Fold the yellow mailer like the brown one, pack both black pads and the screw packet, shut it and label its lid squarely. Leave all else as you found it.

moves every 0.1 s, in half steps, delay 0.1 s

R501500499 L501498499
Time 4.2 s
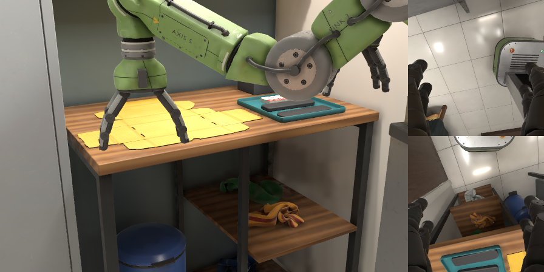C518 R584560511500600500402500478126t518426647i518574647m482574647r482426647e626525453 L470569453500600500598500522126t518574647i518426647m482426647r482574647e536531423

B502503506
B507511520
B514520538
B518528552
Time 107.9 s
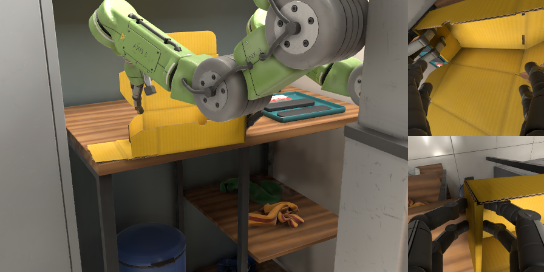C518 R518587529472596500411474462015t518484645i518515644m482514644r482484645e586551477 L477563515532571562408539503126t519574647i518426647m482427647r482574647e508539422

R500498500 L512538544454468473500e461498558
L514540545451468473500e461484566
L514538543455474483500e470478566
L515536538459482498500
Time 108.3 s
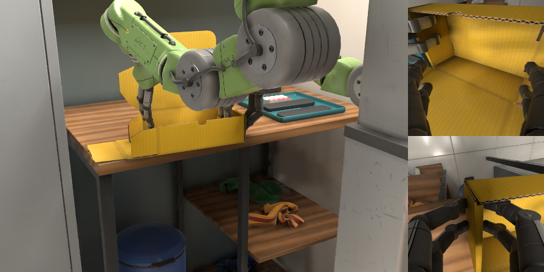C518 R517587529472596500411474462015t518484645i518515644m482514644r482484645e586550477 L480574525534586539420548464126t519574647i518426647m482427647r482574647e501536435

L521532536466494517500
Rt500519491m500473487r500532482 L529526533470506532500
L534528531473514538500
L534534529474516537500
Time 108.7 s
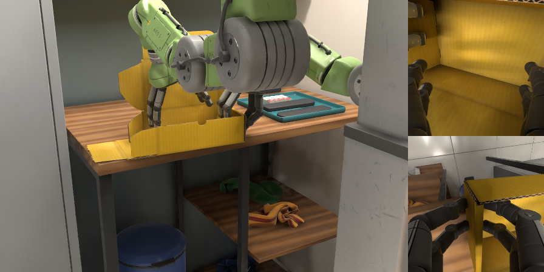C518 R517586529472596500411474462015t518484644i518515644m482514644r482484645e586550477 L485580531517597519411523460126t519574647i518426647m482427647r482574647e501533448

L531540523481510527500
L527544516490506515500
L515530507
L506510500
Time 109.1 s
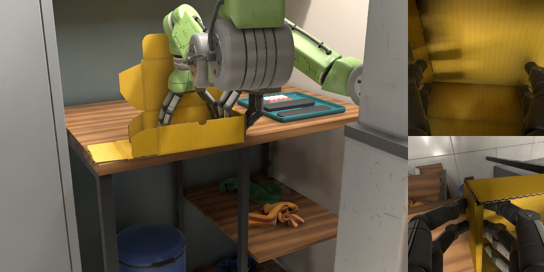C518 R518587529472596500411474462015t518484644i518515644m482514644r482484645e586550477 L489589535504600508407507463126t519574647i518427647m482427647r482574647e505534454

hold
L500500497501500501500
hold
hold
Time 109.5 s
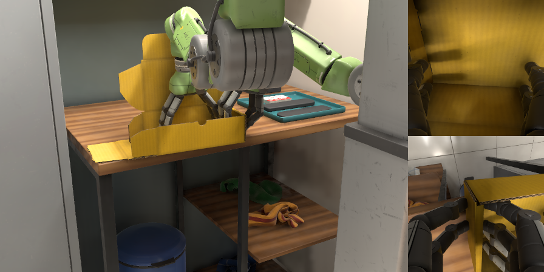C518 R518587529472596500411474463015t518484644i518515644m482514644r482484645e586550477 L489589535504600509407507464126t519574647i518427647m482427647r482574647e505534454

hold
Li500498499
hold
R499498499
Li500497499
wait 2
R500498497 L510500502
L520502506i500496499
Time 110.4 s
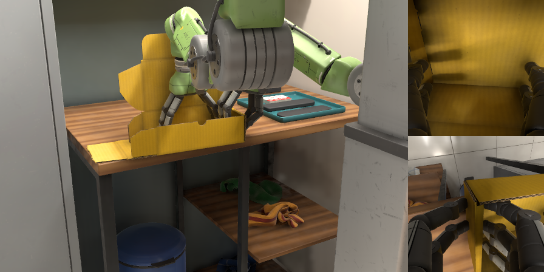C518 R518587529472596500411474463015t518484644i518515644m482513644r482484645e586550477 L490589535504600509407507464126t519574647i518428647m482427647r482574647e505534454

L524504507
L524508507i500493497m500498499
Ri500478489m500479489r500533480 L518508504500498500500i500492497m500497499
Ri500483492m500483491r500531481 L507502501m500497499
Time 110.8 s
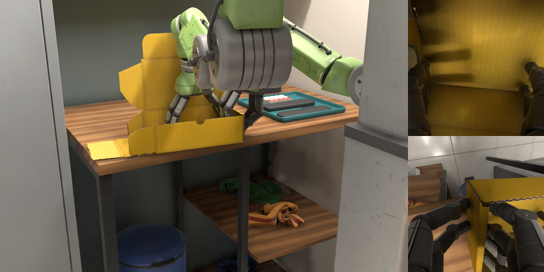C518 R518587529473596500411474463005t518488643i518509642m482507642r482486644e586550477 L494590536504600509407507463126t519574647i518429648m482427647r482574647e506535455

Rt500514493 Li500492497m500498499
Ri500482491
Li500491496m500498499
L500502503501506501500
L497506508500514500500i500490495
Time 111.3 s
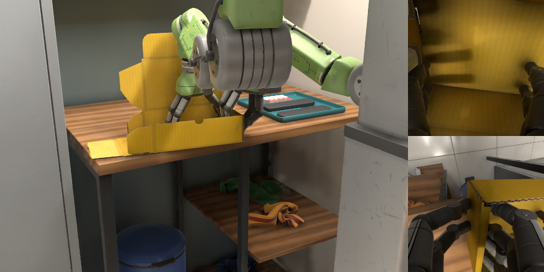C518 R518587529473596500411475463005t519488643i518509642m482507642r482486644e586550477 L494590536504599509407507464126t519574647i518429648m482427647r482574647e506535455

L497512506i500490495
Rt500510495i500486494m500487494r500524487 L500516503m500498499
Rt500504498i500495498m500495498r500509496 L501514499501500501500t499500500
Rt500499500i500500499m500501500r500499500
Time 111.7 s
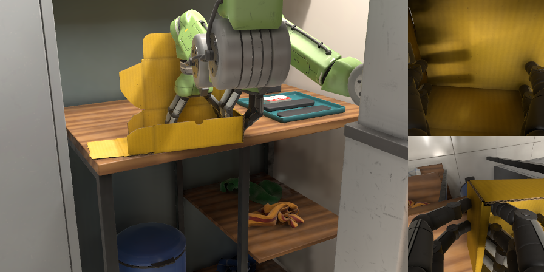C518 R518587529473596500411474463005t519488643i518509643m482507643r482486644e586550477 L493591538504600508405506469126t520574647i518426646m482426647r482574647e506535457

Rt500499500i500501500r500499500
Rt500499500i500501500m500501500 Lt498500500
Rr500501500
R500498500500500503500m500501500
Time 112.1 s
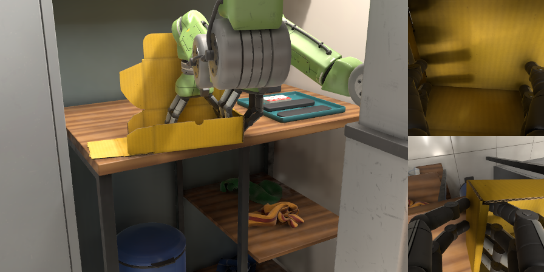C518 R517586529472596500411474462010t519485644i518511643m482509643r482483645e586550477 L493591537503600509405505469126t519574647i518426646m482426646r482574647e506535457

R500490500494502511500r500502499 Li500492497
R500482500487504521500t500494503i500505504m500505504r500497502
R501476501481504527500i500502504m500503504
R504474501481504530500m500501503r500498501 Lm500499500
